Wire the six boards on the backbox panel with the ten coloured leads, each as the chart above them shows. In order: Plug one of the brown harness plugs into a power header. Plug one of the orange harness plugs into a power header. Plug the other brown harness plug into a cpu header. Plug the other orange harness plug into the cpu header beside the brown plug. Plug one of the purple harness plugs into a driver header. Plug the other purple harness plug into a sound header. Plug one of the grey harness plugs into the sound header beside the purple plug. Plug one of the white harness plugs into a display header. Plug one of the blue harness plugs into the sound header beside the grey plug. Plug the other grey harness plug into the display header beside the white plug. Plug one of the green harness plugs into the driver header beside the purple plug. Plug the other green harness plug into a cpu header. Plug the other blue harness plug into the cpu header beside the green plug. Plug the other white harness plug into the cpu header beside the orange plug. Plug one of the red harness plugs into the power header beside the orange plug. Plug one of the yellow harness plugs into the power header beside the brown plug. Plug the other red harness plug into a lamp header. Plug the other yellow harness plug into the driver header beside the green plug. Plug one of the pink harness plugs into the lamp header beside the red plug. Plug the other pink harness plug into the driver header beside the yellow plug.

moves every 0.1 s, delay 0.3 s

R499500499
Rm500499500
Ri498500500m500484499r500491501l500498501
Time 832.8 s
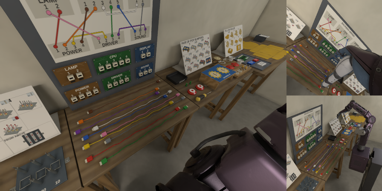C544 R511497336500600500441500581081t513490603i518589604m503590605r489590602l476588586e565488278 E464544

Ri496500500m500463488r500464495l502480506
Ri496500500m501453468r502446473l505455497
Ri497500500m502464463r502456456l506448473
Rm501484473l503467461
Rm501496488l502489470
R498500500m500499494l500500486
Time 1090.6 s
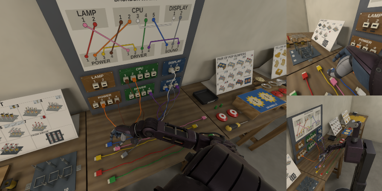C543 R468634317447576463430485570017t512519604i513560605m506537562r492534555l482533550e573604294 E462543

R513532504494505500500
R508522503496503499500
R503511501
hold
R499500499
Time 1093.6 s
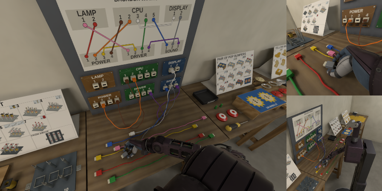C543 R474661315441570460441496580015t514520604i513558605m506537562r492534555l482533550e571610287 E462543

Rt499504500i501494500
Rt499503499i501495499
Rt499511497i501488496m500500499r500500499l500500499
Rt500519494i503482493m500500497r500500497l500500498
Rt500521493i503481492
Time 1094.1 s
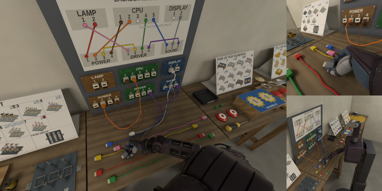C543 R474661315441570460441496581009t514523605i513552606m506537562r492534555l482533550e571610287 E462543

Rm500500497l500500498
Rt500518495i503483494m500500497r500500498l500500498
Rt499512497i502488496r500500498
Rt499510498i502491498m500500497r500500498l501500498
Ri502491497r500500498
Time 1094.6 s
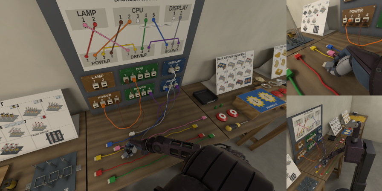C543 R474661315441570460441496580008t514524605i513551606m506537558r492534552l482533547e571610287 E462543

R499498499t499513497i502488496m500500498r500500498l500501498
R499494499t500516495i502484494m500500498r499500498
R502486500500502500500t501513496i502487495m500500498
R508477502500505500500r500501498l500501499
R515470504500510500500t501513496m500501498r500501499l500501499
R523465507500514500500t501515496i501486496
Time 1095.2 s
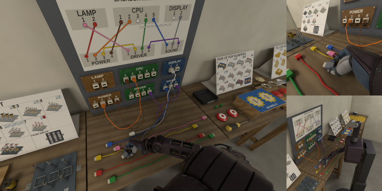C543 R474660315441571461441496581008t513524605i513551606m506537554r492534549l482534544e572610285 E462543

R528464510500517500500t502517495i502484494r500501499e515496462
R531465513500518500500t502520494i503481493e512496462
R532468517500519499500t502522492i504479491e509496469
R531473522499519499500t502524491i503476489e505497477
R531477528499519500500t503526489i503474487
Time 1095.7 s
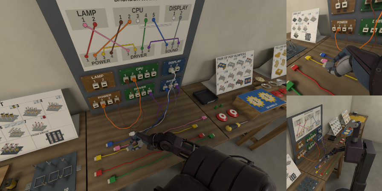C543 R486642319434571475461496592008t514524605i513551606m506538552r492535547l482535543e579607269 E462543

R531479532500519500500
R531480533500519499500t503526490
R531481532500519499500
R531481533500519499500
R530481533500519499500
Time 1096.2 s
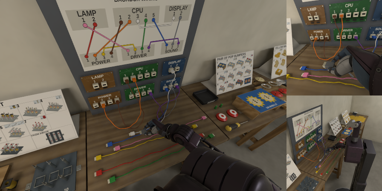C543 R503629334430571499495497600007t514525604i513551606m506538552r492536547l482535543e580607261 E462543

R531481533500519500500
R531481533500519500500
R530480533500519499500
R530480532500519499500e497500525
R530480533500519499500e498498527
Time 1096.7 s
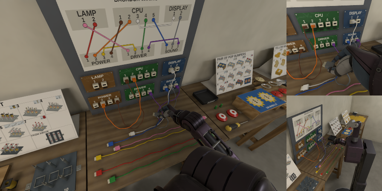C543 R521619352434572522530498596008t514524605i513551606m506538552r492536547l482535543e577610266 E462543

R530480533500519499500e496496529
R529482533499519499500e501488530
R528483535499519499500e512475532
R526485538500519499500e514470535
R523487540500519499500e511467536
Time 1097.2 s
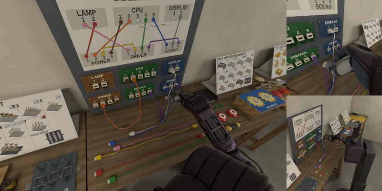C543 R538608370446573543560498580008t514524605i513551606m506538552r492536547l482535543e576607280 E462543

R521489540500519499500e507464537
R521489541500519499500e502464538
R520490541500518499500e494470537
R519491541500517499500
R514494537500514499500
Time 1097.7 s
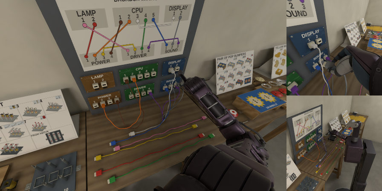C543 R553602392464574558584498554008t514524605i513551606m506538552r492536547l482535543e581590299 E462543

R508497532500510499500
R500500526500506499500
R494503521
R491504516
R493503510
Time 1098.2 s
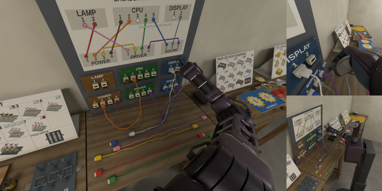C543 R562598412481574565595497531008t514524605i513551606m506538552r492536547l482535543e572582315 E462543

R495501506t503519493i503482492l500500499
Rt502513497i502488496r500501500
Rt502513496
Rt500513496
hold
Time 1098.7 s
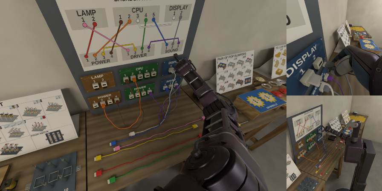C543 R559600419482574565595497530008t515524605i513551606m506538552r492536547l482535543e565583320 E462543

hold
hold
hold
R501500498
hold
hold
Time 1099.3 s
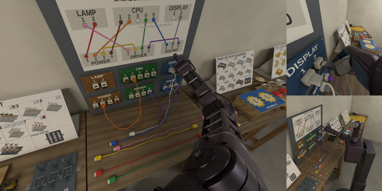C543 R559600419482574565595497530008t516524605i514552606m506538552r492536547l482535542e565583320 E462543

hold
R498499500501498498500
R497499502501497497500
R497499502501498498500t499512496i502486495
R497499502
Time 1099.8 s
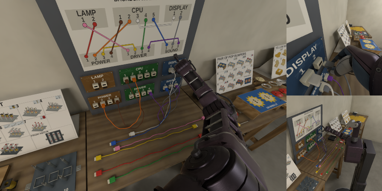C543 R560600419482574565595497530008t516524605i514552606m506538552r492536547l482535542e566583319 E462543

R498499502
R498499502
R499500501501499501500
R499500501502499501500
R499499501499500500500
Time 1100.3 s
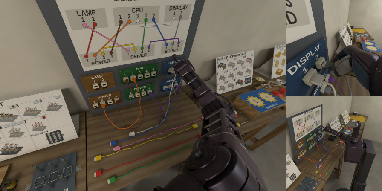C543 R559600420482574565594494533009t515524604i514551606m506538552r492536547l482535542e564583320 E462543

R498498501496500499500
R498499501498500500500
R499499500501500501500
R499500500t501514496i502486495
Rt501513497i502487496
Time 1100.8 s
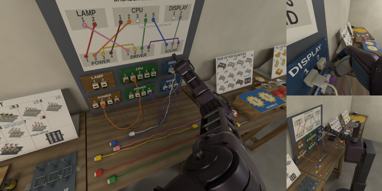C543 R558600422482575563594495533008t514524604i514551606m506538552r492536547l482535542e563583321 E462543

hold
Rt501516496i502485495
R498500500501501501500t502521493i503479491m500500501l500500501
R498501500504502501500t503530487i505470484
R497503500506502502500t504535482i507465479
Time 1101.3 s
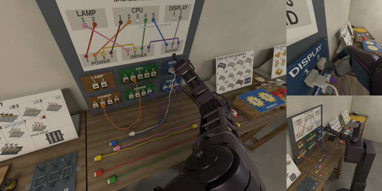C543 R558600422481574564594495533008t514524605i514551606m506538552r492536547l482535542e563583321 E462543

R497501501502502501500t505538479i507462475
R496498503496502499500
R496497504493501498500i509462475
R496499504495501499500
R497502503501501501500
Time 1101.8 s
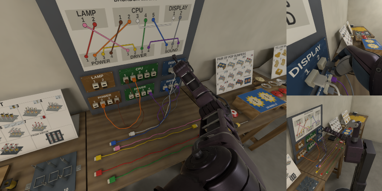C543 R558600422482571568595496530007t513526604i513551606m506538553r492537547l481535543e561584322 E462543

R498504502507501503500
R498505502509500505500e507506493
R498505503508500504500e506504495
R497501503500501500500
R496497504490501496500
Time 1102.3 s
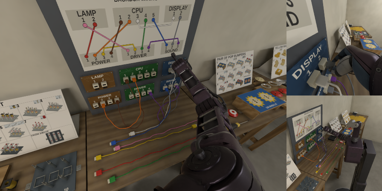C543 R557600423481569569596498528006t512527604i513553606m506538553r492537547l481535543e561585322 E462543

R496494505485500495500
R496494505487500496500
R497499503497500499500t509535481i510460474
R498505502508500503500
R498508501514500505500
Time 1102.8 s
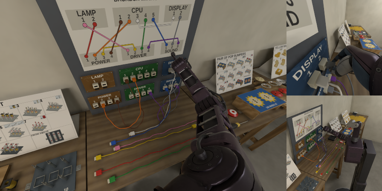C543 R557599424485578561596497528006t511527604i513553606m506538553r492537547l481535543e557580326 E462543

R498507501514500505500
R497502502504500502500
R497498504492500497500
R497495505485500495500
R497495505486500495500
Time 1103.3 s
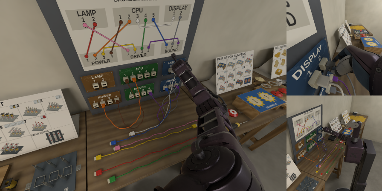C543 R557600424481568571596498527006t513527604i513552606m506538553r492537547l481535543e561585322 E462543

R497499503497500499500
R498503501508500503500
R498503501508500504500
R498502502
hold
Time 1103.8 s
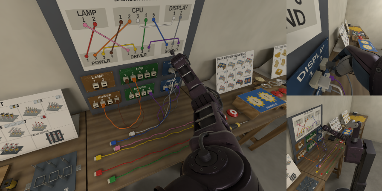C543 R557599424485578561596498527006t512527604i513553606m506538553r492537547l481535543e558582325 E462543

hold
R497503503505501502500e503501497
R497505503509502503500
R497503503502501501500
R496499505493500498500
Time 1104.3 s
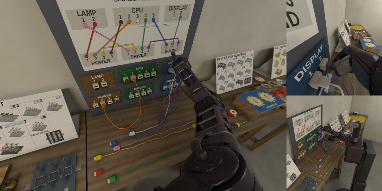C543 R557600424483573566596499527006t512527604i513553606m506538553r492537547l481535543e559583324 E462543

R496497506489500496500
R496497505490500496500t509535480
R497499504498500499500
R497502503507500503500
R497504502511500505500
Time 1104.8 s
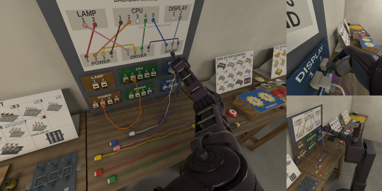C543 R557600425485577562597499525006t512527604i513553606m506538553r492537547l481535543e556581327 E462543

R497505503511500504500
R497503504502500501500
R496500505494500498500
R496500506494501498500
hold
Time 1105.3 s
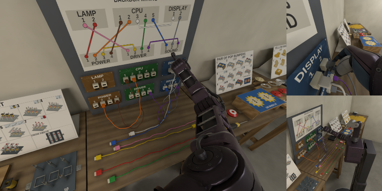C543 R557600425482569570597500525006t513527604i513553606m506538553r492537547l481535543e559584325 E462543

hold
R498500502t508528487i507468483
R499499499t503510497i502488496
R499498499500500500500t500499500i500501500
R498498498t500497500i500503500
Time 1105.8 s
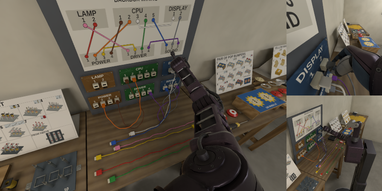C543 R557600425484574566597500524006t512527604i513553606m506538553r492537547l481535543e557582326 E462543

R500497495t500496500i500505500
R502496491t501492500i500507499m500499504r500498502l501498502
R505493484t500494500i500505499m500500505r500499503l500499502
R507492479i500502500m499500505r500498505l501499504e523495489
R507491480m499500505r500499503l500499503
